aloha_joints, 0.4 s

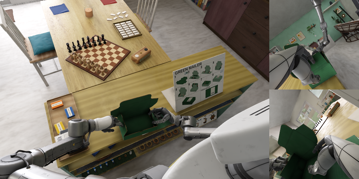R joints 1 38 -57 89 30 28 87, 449 -112 811, 10 99 -3, 99 -10 -8, 29, tips 13 18 134, 18 79 135, 7 48 74, -11 44 66. L joints 46 54 -99 88 -2 38 40, 460 117 843, -5 -50 -87, 9 86 -50, 28, tips 14 -20 134, 17 -80 135, 7 -47 81, -11 -43 71. Torso joints 845. Base. Camera 90 241 1779, 50 -29 -82, -43 -90 6
[0.806, 0.940, -1.722, 1.542, -0.026, 0.659, 0.703, 0.27, 0.014, -0.020, 0.134, 0.017, -0.080, 0.135, 0.007, -0.047, 0.081, -0.011, -0.043, 0.071, 0.012, 0.667, -1.001, 1.550, 0.525, 0.487, 1.526, 0.28, 0.013, 0.018, 0.134, 0.018, 0.079, 0.135, 0.007, 0.048, 0.074, -0.011, 0.044, 0.066, 0.845, 0.000, 0.000, 0.000]

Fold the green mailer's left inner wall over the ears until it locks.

[0.810, 0.924, -1.721, 1.549, -0.028, 0.637, 0.711, 0.29, 0.013, -0.020, 0.134, 0.016, -0.085, 0.135, 0.007, -0.047, 0.081, -0.011, -0.043, 0.071, 0.017, 0.663, -1.009, 1.530, 0.525, 0.500, 1.527, 0.32, 0.013, 0.017, 0.134, 0.017, 0.086, 0.135, 0.007, 0.048, 0.075, -0.011, 0.045, 0.066, 0.845, 0.000, 0.000, 0.000]
